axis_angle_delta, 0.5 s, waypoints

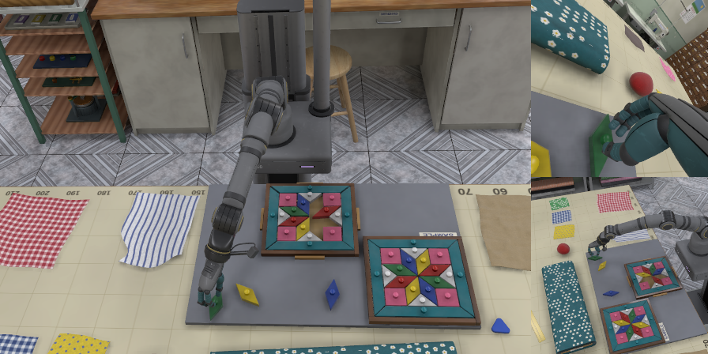R 692 -112 48, 0 0 -100, 85 -52 0, 17, tips 12 25 104, 20 54 105, 5 54 105. Base. Camera 1477 152 1270, -70 -9 -71, -6 100 -7

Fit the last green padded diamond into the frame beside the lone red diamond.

position: 0.0 0.1 -1.2; gripper: 1.7; thumb: 0.0 0.1 0.0; index: 0.0 -0.1 0.0; middle: 0.0 -0.1 0.0
base: 0.0 0.0 0.0
